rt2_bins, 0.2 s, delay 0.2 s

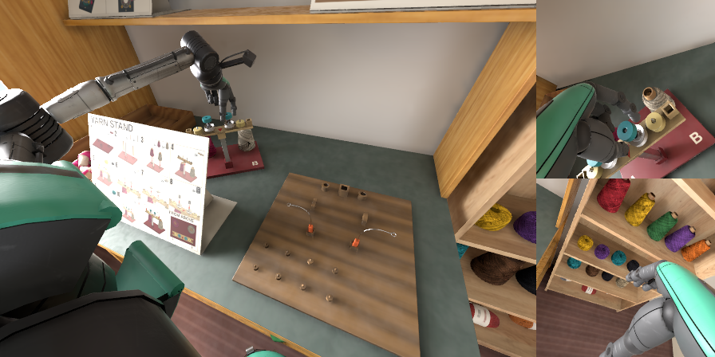R 352 -371 435, 0 0 -100, 100 0 0, 96, tips 15 -12 123, 21 106 124, 4 106 125, -13 107 122, -28 104 102. L 517 538 216, 2 0 -100, -74 -67 -1, 7, tips -2 -32 124, 32 -63 125, 7 -45 70, -10 -42 61, -22 -41 56. Base. Head 37 38. Camera 111 53 510, 56 48 -68, 60 -79 -6

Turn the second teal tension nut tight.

0 128 128 128 128 128 128 0 128 128 128 128 128 128 128 128 128 128 128 128 128 128 128 128 128 128 128 128 128 216 130 124 127 127 132 127 128 128 128 128 128 128 128 128 128 128 128 128 128 128
